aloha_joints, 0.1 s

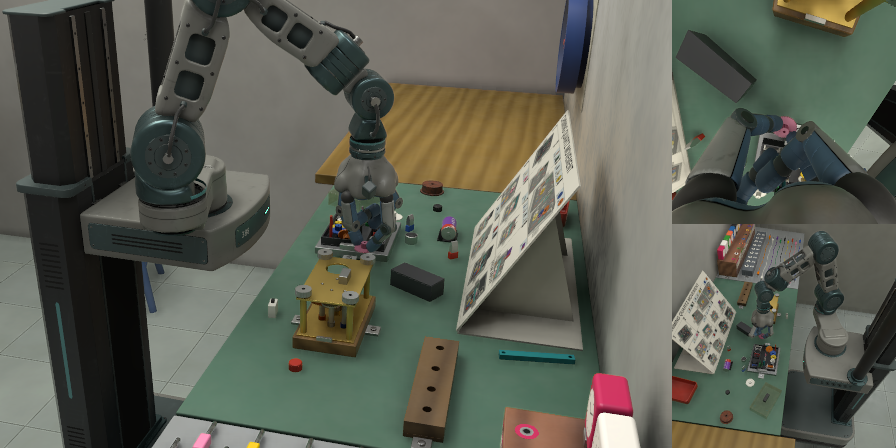R joints 73 -98 12 123 -2 44 -124, 397 -14 57, 1 3 -100, -87 50 1, 14, tips 0 -15 157, -23 0 98, 0 18 157, -21 0 124. Torso joints 534. Base. Camera 650 -1205 617, -23 89 -40, 97 26 2
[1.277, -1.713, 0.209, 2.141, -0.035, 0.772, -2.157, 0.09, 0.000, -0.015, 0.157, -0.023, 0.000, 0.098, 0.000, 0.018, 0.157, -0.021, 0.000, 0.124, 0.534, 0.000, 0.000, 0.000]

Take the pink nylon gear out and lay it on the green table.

[1.290, -1.688, 0.273, 2.171, -0.030, 0.674, -2.201, 0.00, 0.000, -0.012, 0.155, -0.023, 0.000, 0.098, 0.000, 0.011, 0.155, -0.021, 0.000, 0.124, 0.534, 0.000, 0.000, 0.000]
